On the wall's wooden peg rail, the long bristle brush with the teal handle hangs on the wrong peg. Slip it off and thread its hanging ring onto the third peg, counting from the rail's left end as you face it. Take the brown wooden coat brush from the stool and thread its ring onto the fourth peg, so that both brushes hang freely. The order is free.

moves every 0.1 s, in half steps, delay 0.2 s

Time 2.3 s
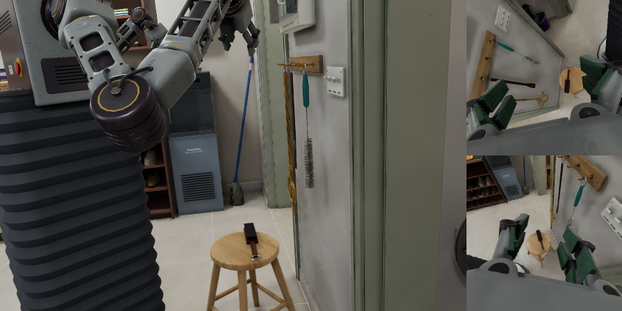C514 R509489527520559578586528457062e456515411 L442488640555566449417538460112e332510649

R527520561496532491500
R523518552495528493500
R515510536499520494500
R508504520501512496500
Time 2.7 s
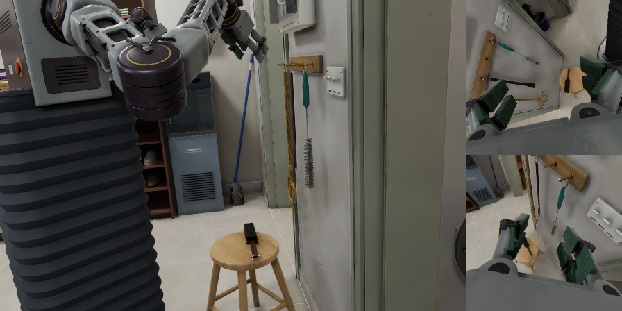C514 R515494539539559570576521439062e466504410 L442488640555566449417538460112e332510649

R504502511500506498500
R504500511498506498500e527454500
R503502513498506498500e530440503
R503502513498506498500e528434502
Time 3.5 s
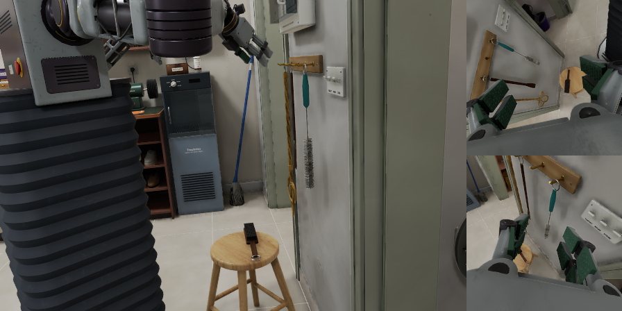C514 R519497547551559563568518429062e480482411 L442488640555566449417538460112e331510649

R507504514498508498500e521540535
R509508524498512498500e526574559
R511508533497516495500e531582574
R513510534497516495500e528568576
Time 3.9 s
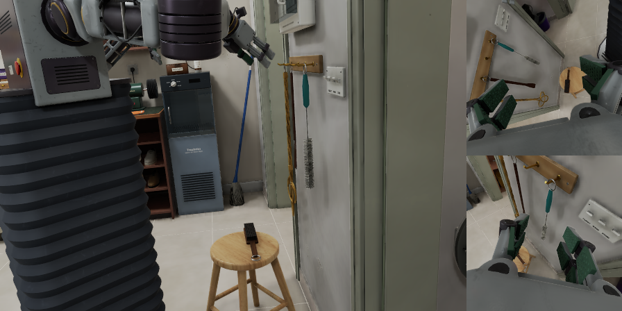C514 R521499550556558559564516424062e483484416 L442488639555566449417538460112e332510649

R514512538497518495500e528552578
R521518546497524495500e533546593
R523518554495528493500e536536606
R520518549495526493500e530524597
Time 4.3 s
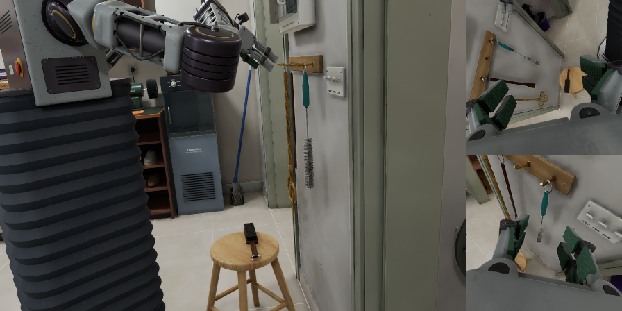C514 R525502558565558550554512416062e489498431 L442488640555566449417538460112e331510649

R517512543495522493500e525508581
R517512536497518495500e522496568
R515512534497518495500e527474563
R515512534497518495500e532454560
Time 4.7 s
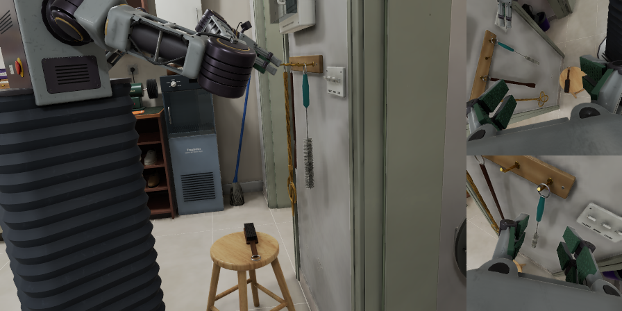C514 R530506569575556535538507408062e496502450 L442488640555566449417538460112e331510649

R517510534497518493500e529450562
R517512534497518495500e523458564
R518514539497520495500e517466573
R521516546497524495500e510468592
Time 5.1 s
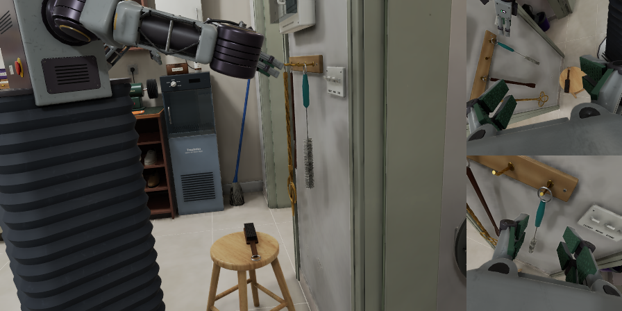C514 R534509577581553523525504403062e502495463 L442488640555566449417538460112e331510649

R519514545497524495500e503478589
R515510536497518495500e499484571
R508506520498510498500e497492542
Re498498520
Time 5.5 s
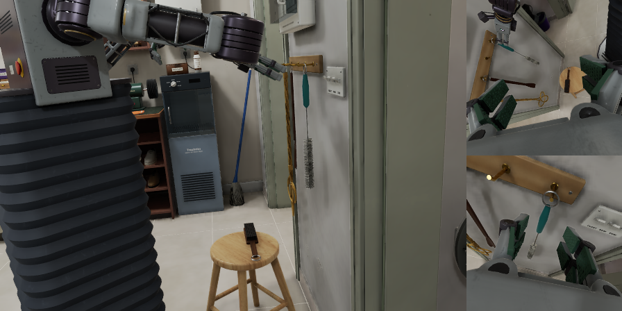C514 R538513586586551507508500400062e504488480 L442488640555566449417538460112e331510649

hold
R499498494500500500500 L499498494
hold
hold
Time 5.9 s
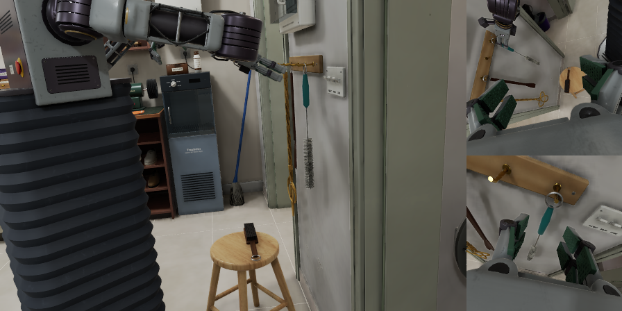C514 R539513588586550505505500400062e504487486 L441488640555566449417538460112e331510649

hold
hold
R497494495
hold
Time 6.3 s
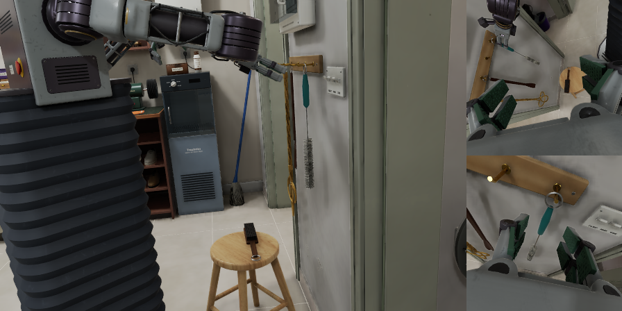C514 R539513588586550504505500400062e504487486 L442488640555566449417538459112e331510649

hold
R499498496
hold
R501498496
R511504496e502492500
R525514497e505476503
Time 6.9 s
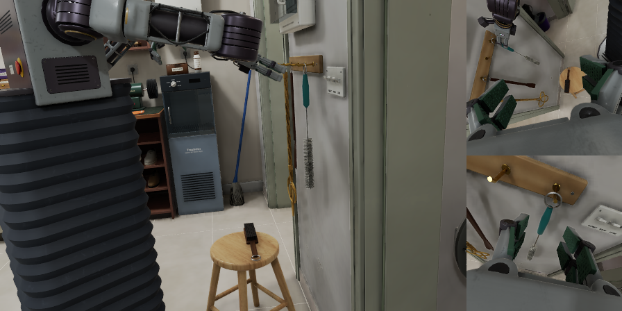C514 R539513588586550504505500400062e504487485 L442488640555566449417538460112e331510649

R544524497e507466504
R558534496e506468499
R564538496e505466505
R560536497e504466511
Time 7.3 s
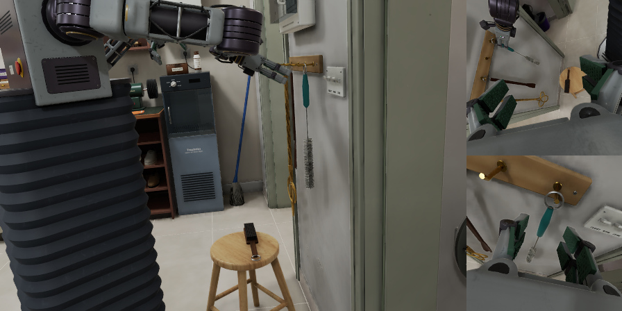C514 R546517588587550504505500400062e505481485 L442488640555566449417538460112e331510649

R552528497e502470511
R541522499e500476516
R531514499e499488512
R525514499e498504510
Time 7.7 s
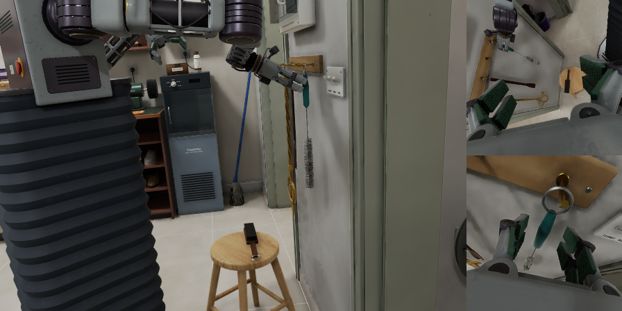C514 R557525588586550504505499400062e506475486 L442489640555566449417538460112e331510649

R515506497
R505500497
hold
R498498498500500498460
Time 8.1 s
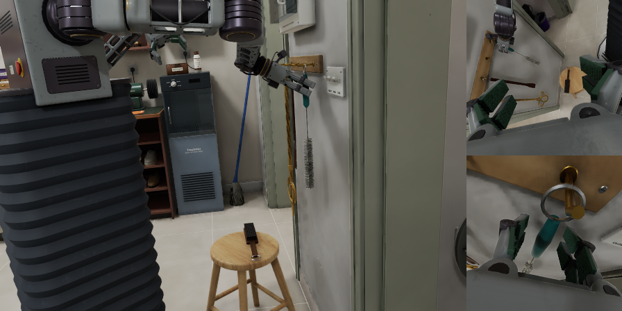C514 R563528588586550504505500400062e506474488 L442488640555566449417538460112e331510649

R498496498500500498460
R498498498500500500460
R498496498500500500460
R498496498500500500466
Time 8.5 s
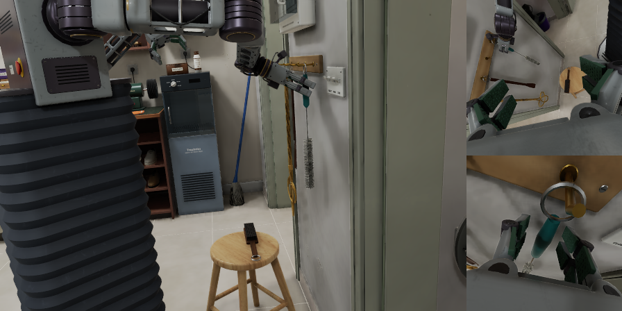C514 R563528588587550504505500400052e506474488 L442488640555566449417538460112e331510649

hold
R498496498
hold
hold
R498486498
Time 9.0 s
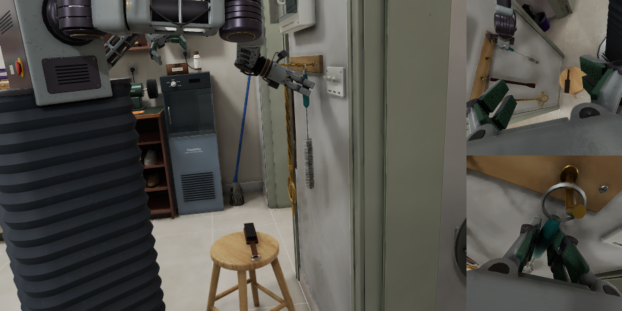C514 R563528588587550504505500400022e506474488 L442488640555566449417538460112e331510649

R494476499
R484474499502500500500
R470480495
R458488495
R452494496
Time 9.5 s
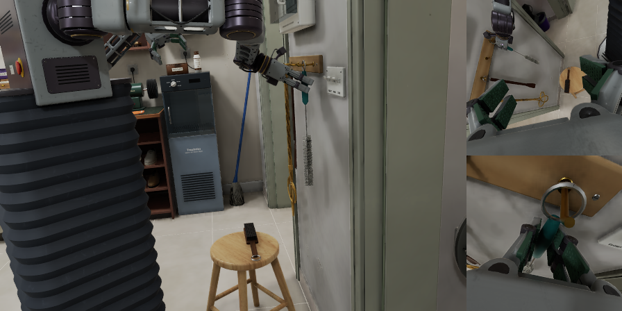C514 R562525588587550505505500400022e506473487 L442488640555566449417538460112e331510649

R444498502
R444498514
R460498542e490490555
R480498571e481480584
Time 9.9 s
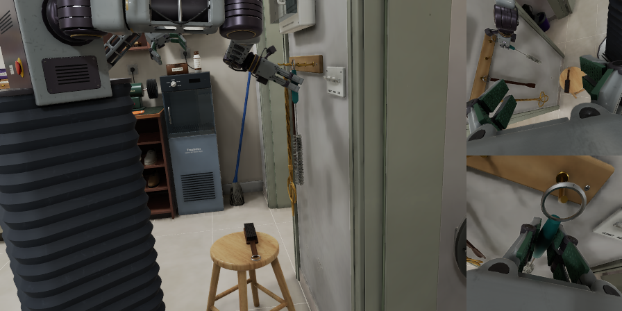C514 R552524588587550505505500400022e506473487 L442488640555566449417538460112e331510649

R491494588e475486597
R493496587 Le506502501
R496500573
R504490558e470486563
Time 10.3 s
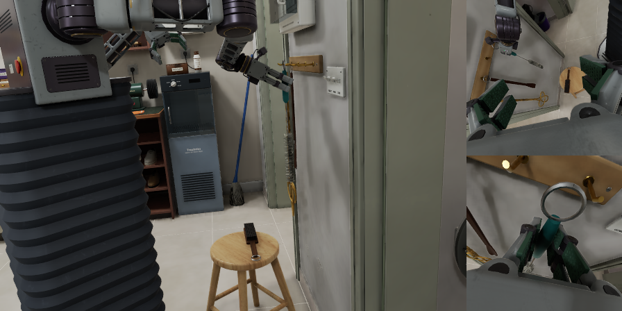C514 R547523602587550504505500400022e503470501 L442488640555566449417539460112e331510649

R514498532 Le506502499
R522492513e489498524
R516502500
hold
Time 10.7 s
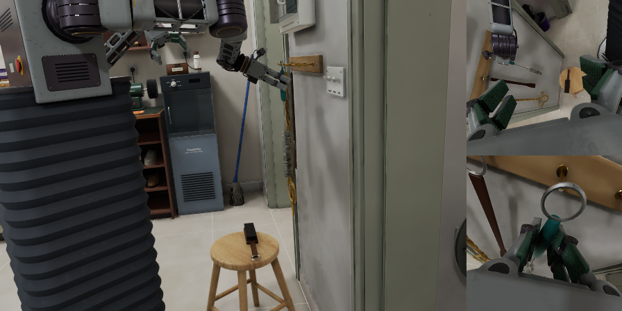C514 R547523615587549504505500400022e497469514 L442488640556566449417539460112e331509649

hold
hold
R508496493
R521498490
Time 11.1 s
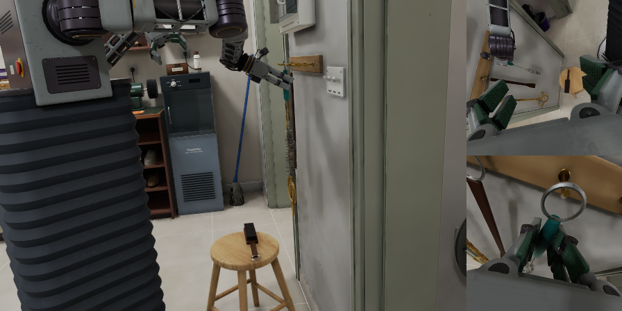C514 R550524616587550505505500400022e497469515 L442488640555566449417538460112e331510649

R531498490
R536498496
R537496498
R535498498
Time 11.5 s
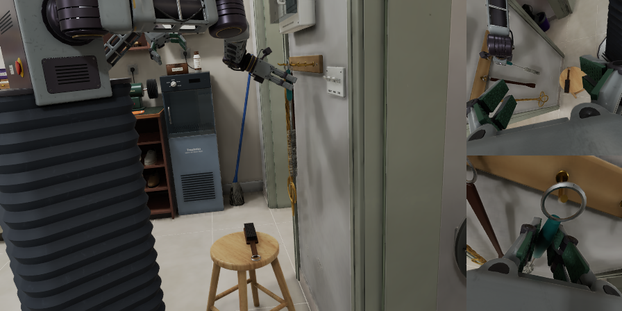C514 R553524615587550504505500400022e497469514 L442488640555566449417538460112e331510649

R529504498
R521510496
R511516496
R505516495
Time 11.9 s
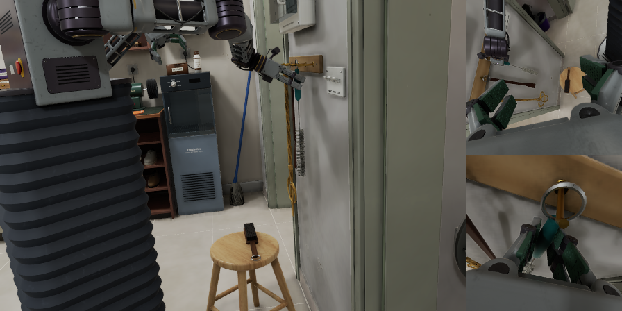C514 R561525615587550504505500400022e497470515 L442488640555566449417538460112e331510649

R501508496
hold
R497498497500500502500
hold
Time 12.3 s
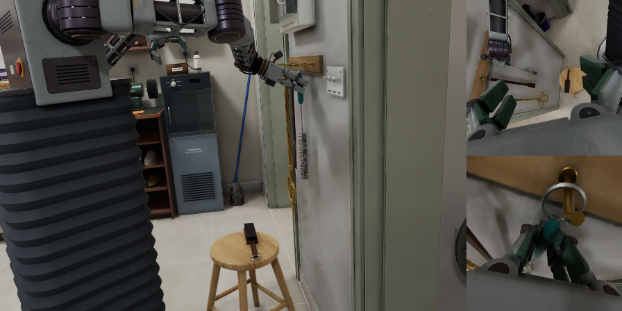C514 R563528615587549505505500400022e496472516 L442488640555566449417538460112e331510649

R499498496
hold
hold
R499498496500500500530
hold
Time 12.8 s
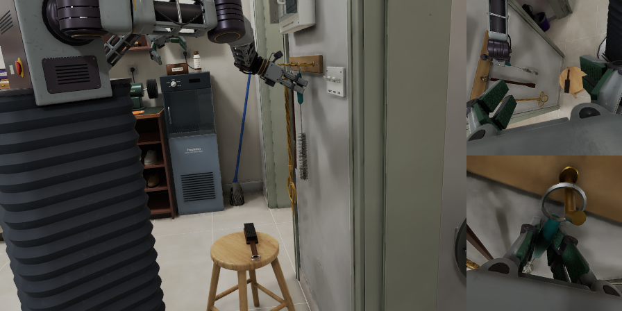C514 R563528615586550504505500400022e496472516 L442488640555566449417538460112e331510649

hold
hold
hold
hold
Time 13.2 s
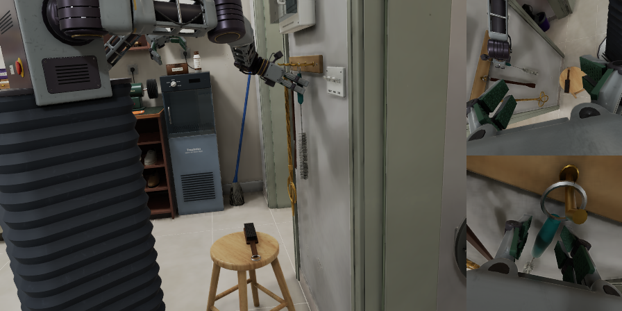C514 R563528615586550504505500400052e496472516 L442488640555566449417538460112e331510649

hold
hold
hold
hold
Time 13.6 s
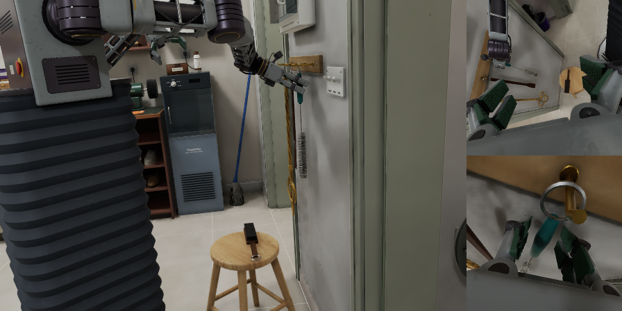C514 R563528615586550504505500400052e496472516 L442488640555566449417538460112e331510649

hold
hold
hold
hold
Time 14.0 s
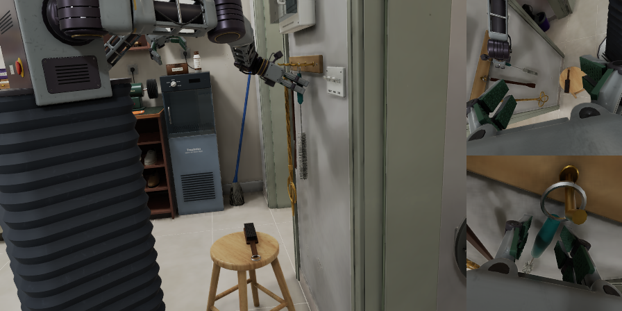C514 R563528615586550504505500400052e496472516 L442488640555566449417538460112e331510649

hold
hold
hold
R483494494
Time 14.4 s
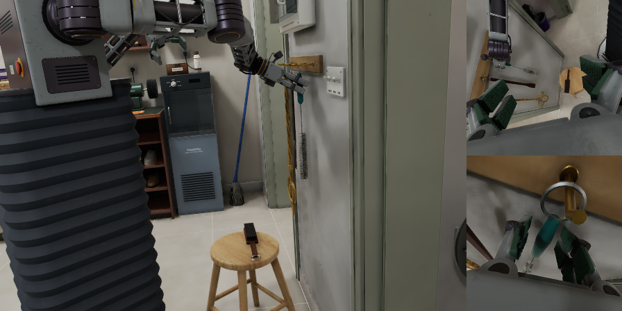C514 R563528615586550504505500400052e496472516 L442488640555566449417538460112e331510649

R462492494
R436490492
R416492490502502500500
R400500488505506505500
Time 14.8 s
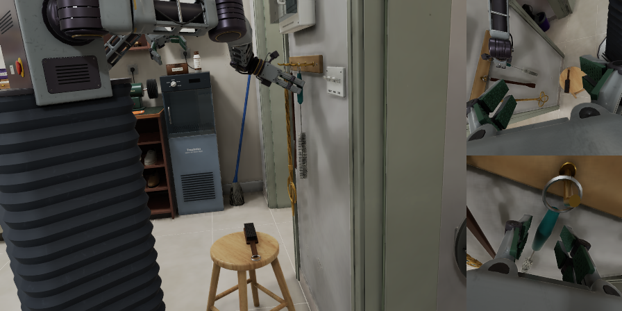C514 R558528615586550505505500400052e497472515 L442488640555566449417538460112e331510649

R399514486508510510500
R420536482513516515500
R445556480516522520500e492530507
R466564478520524523500
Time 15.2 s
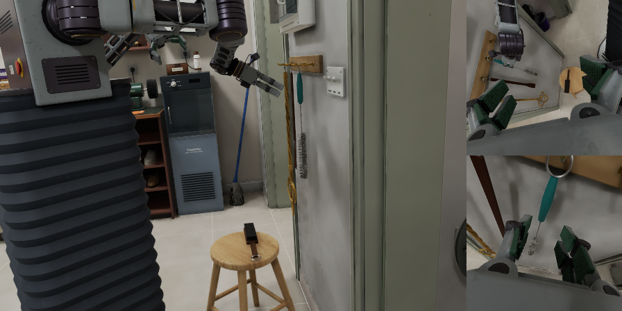C514 R537529613584554503501505400052e498472514 L441488640555566449417538460112e331510649

R476564480522522523500
R480564481522522523500
R480564479520524523500
R480562481519524525500
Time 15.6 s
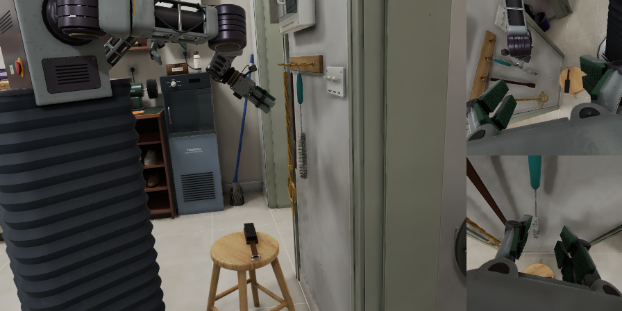C514 R530545609573568499480520404052e497481512 L442488640555566449417538460112e331510649

R479562483522522523500
R480562481522522523500
R480564479520522523500
R480562481522522523500
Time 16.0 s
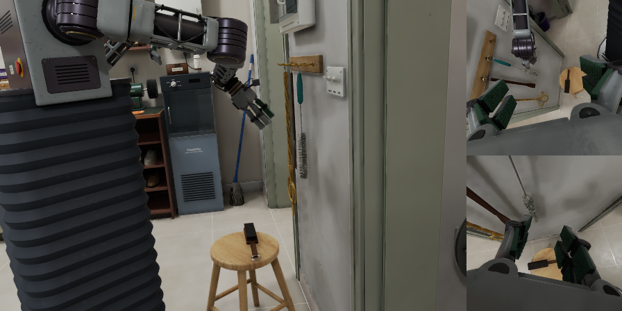C514 R526558606561579498463527411052e497487509 L442488640555566449417538460112e331510649

R479562483522522523500
R482562482522522523500
R480562481520522523500
R480562481520522523500
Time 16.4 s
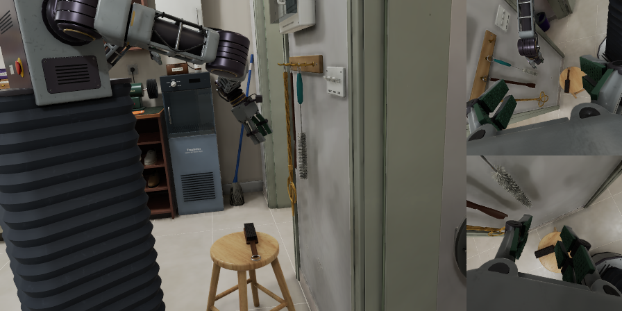C514 R522572603547588502443532424052e496495504 L442488640555566449417538460112e331510649

R479562483522522523500e493532474
R479562483522522521500e493530474
R479562483522522521500
R480562481522522523500
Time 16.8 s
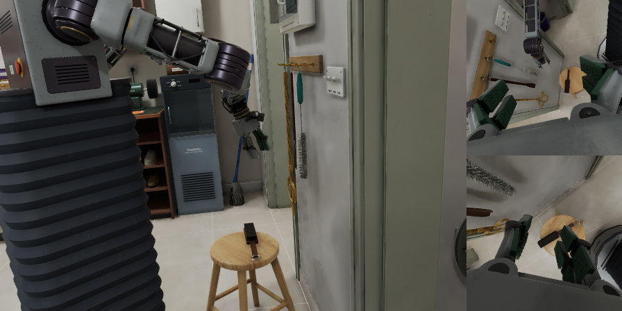C514 R517586600532594509427531439052e495503498 L442488640555566449417538460112e331510649

R482560482522522523500
R482560482520522523500
R479562485522522523500
R479562483522522523500
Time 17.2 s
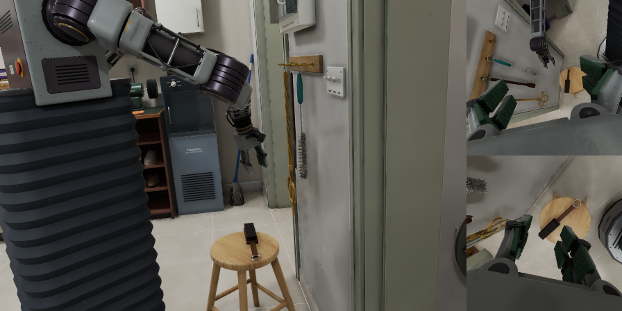C514 R514600596519596520413526457052e493510491 L442488640555566449417538460112e331510649

R480560481522522523500
R479560483522522523500
R479562483520522521500
R481556485520522521500
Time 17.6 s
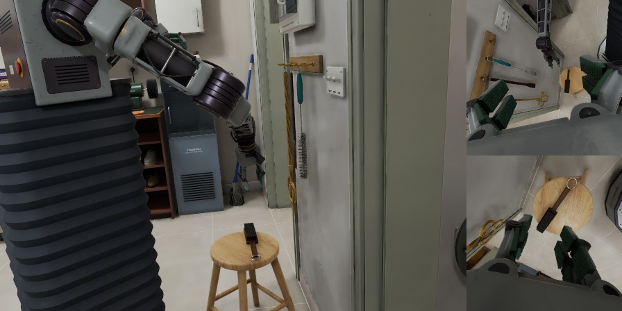C514 R509613593506594532404515476052e489518484 L442488640555566449417538460112e331510649

R482548488518518518500
R488536489513514513500e484518497
R492524492508510508500
hold
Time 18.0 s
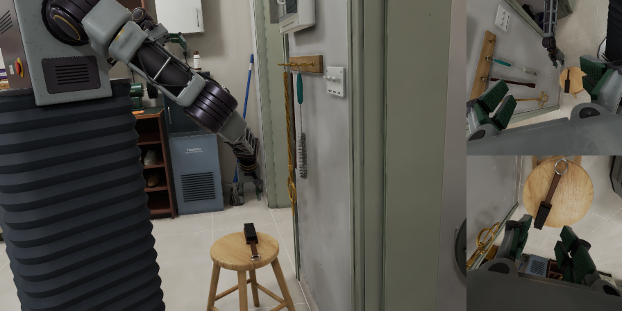C514 R506626591498590544400503491052e483525480 L442488640555566449417538460112e331510649

hold
hold
R498498498500500500500
hold
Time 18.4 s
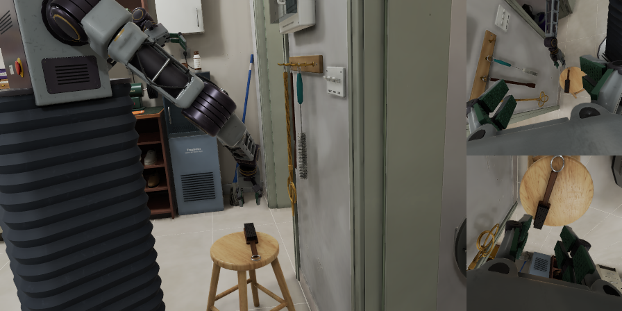C514 R505628590498588547400500494052e482527479 L442488640555566449417538460112e331510649

R498502498 L498502498
R500512498e499518506 L498514498e504516501
R498526498e501532504 L498528498e506532501
R497540497e501546504 L499540496e506546501
